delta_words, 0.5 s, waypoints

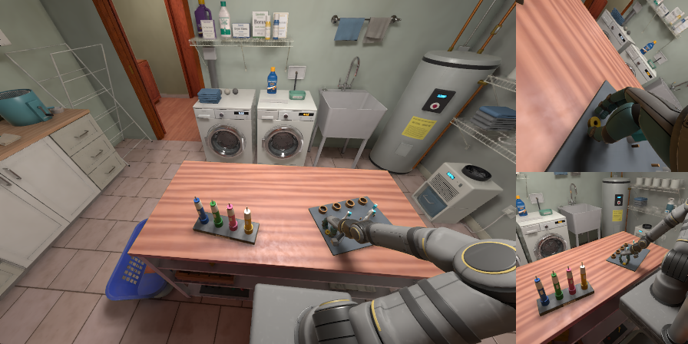R 303 697 369, 0 100 0, -20 0 98, 24, tips 13 21 105, 20 58 106, 5 58 105. Base. Camera 724, 0 68 73, 100 0 0

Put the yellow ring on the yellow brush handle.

R right 1 down 5 away 1 tipaway 0 close 22t500503500i500491500m500496500
